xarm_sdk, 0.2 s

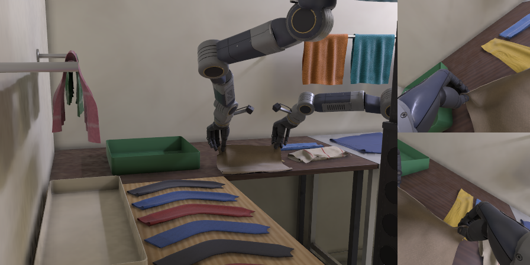R 580 -49 78, 15 17 -97, 98 -18 12, 0, tips 16 40 125, 21 52 126, 4 48 126, -13 47 121, -28 49 110. L 636 165 77, 10 -11 -99, -97 19 -12, 0, tips 13 -41 125, 23 -50 125, 4 -49 126, -13 -47 122, -28 -49 109. Base. Camera -868 991 468, 89 -42 -19, -43 -90 0
right.set_servo_cartesian([579.5, -49.4, 77.5, 172.8, -11.0, 80.9])
right.set_gripper_position(0)
right.move_thumb(16.0, 40.1, 124.8)
right.move_index(21.0, 51.5, 125.9)
right.move_middle(4.3, 47.5, 125.6)
right.move_ring(-12.7, 46.8, 121.4)
right.move_little(-27.8, 49.4, 109.5)
left.set_servo_cartesian([636.1, 164.7, 76.5, -173.1, -5.1, -101.6])
left.set_gripper_position(0)
left.move_thumb(13.3, -41.0, 124.6)
left.move_index(22.7, -49.6, 125.3)
left.move_middle(3.7, -48.9, 126.3)
left.move_ring(-12.6, -47.1, 121.7)
left.move_little(-27.8, -49.0, 108.9)
base.move(0.0, 0.0, 0.0)

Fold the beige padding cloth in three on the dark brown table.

right.set_servo_cartesian([565.9, -46.0, 77.1, 169.7, -11.1, 81.5])
right.move_thumb(16.8, 60.0, 116.9)
right.move_index(20.2, 37.8, 120.5)
right.move_middle(4.7, 42.2, 122.6)
right.move_ring(-12.7, 47.0, 121.1)
right.move_little(-27.8, 49.8, 109.5)
left.set_servo_cartesian([623.1, 166.7, 78.0, -170.0, -4.9, -101.9])
left.move_thumb(16.4, -60.4, 117.6)
left.move_index(19.4, -38.3, 120.3)
left.move_middle(4.6, -41.7, 122.5)
left.move_ring(-12.6, -47.1, 121.8)
left.move_little(-27.6, -49.0, 108.7)
base.move(0.2, -0.1, 0.0)
